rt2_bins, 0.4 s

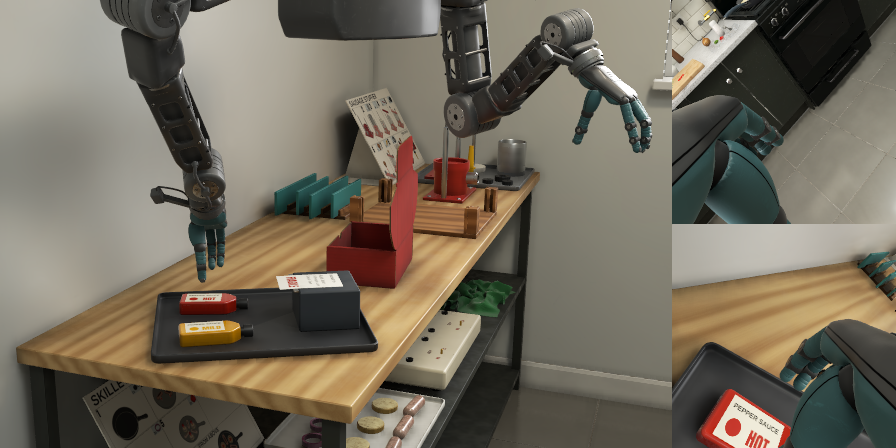R -119 -333 87, 4 -2 -100, -71 71 -4, 72, tips 15 4 124, 21 90 126, 4 90 125, -12 91 122. L 428 167 330, 0 0 -100, -100 0 0, 96, tips 15 12 123, 21 -106 124, 4 -106 125, -13 -107 122. Base. Camera 1115 -1362 589, -64 73 -25, 75 66 1

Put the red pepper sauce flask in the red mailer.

0 129 128 95 128 128 128 63 128 128 128 128 128 128 128 128 128 128 128 128 128 128 128 128 128 128 0 128 128 128 128 128 128 128 128 128 128 128 128 128 128 128
